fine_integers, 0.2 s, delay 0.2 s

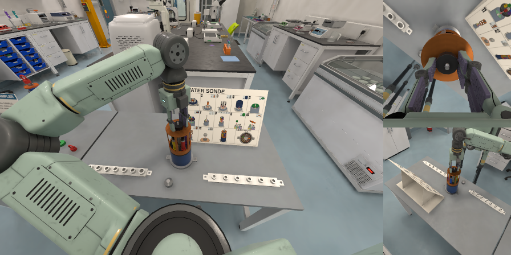R 588 -55 248, 0 0 -100, 45 -89 0, 39. Base. Camera 235 -19 581, 68 -17 -71, -24 -97 0
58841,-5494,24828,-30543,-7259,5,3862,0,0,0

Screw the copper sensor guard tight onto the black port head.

58848,-5480,24817,-30876,6104,123,2915,-3,14,0
